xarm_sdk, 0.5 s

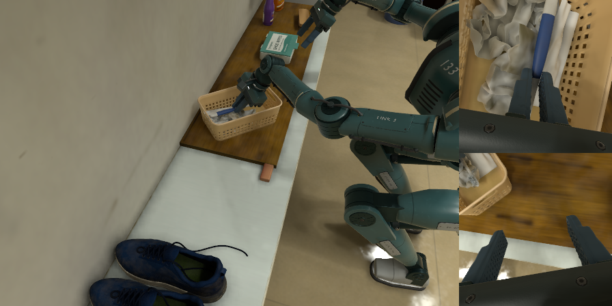R 480 -307 225, 51 18 -84, 34 -94 1, 70. L 645 -63 64, 51 6 -86, 63 -71 32, 10. Camera 389 842 842, 20 -65 -73, -95 -30 0
right.set_servo_cartesian([480.1, -307.2, 225.3, 179.5, -32.4, 20.0])
right.set_gripper_position(543)
left.set_servo_cartesian([645.4, -62.6, 64.4, 159.3, -23.5, 49.9])
left.set_gripper_position(80)

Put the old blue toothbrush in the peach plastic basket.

right.set_servo_cartesian([480.1, -307.2, 225.6, 179.5, -32.4, 20.0])
left.set_servo_cartesian([645.0, -62.7, 47.5, 159.3, -23.5, 49.8])
left.set_gripper_position(3)
